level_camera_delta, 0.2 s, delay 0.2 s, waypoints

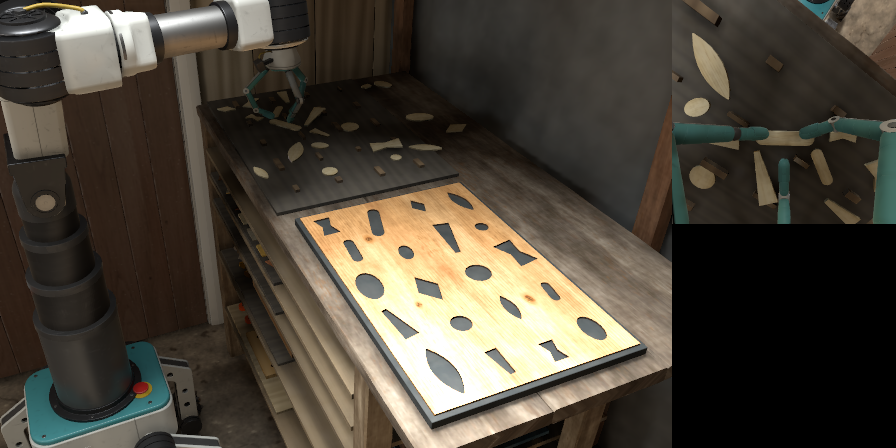R -119 707 1472, 1 100 -5, -47 4 88, 45, tips 0 -29 168, 25 14 168, -25 14 168. Base. Camera 716, 0 56 83, 100 0 0

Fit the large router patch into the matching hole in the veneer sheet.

R502506500t500500500i500500500m500500500
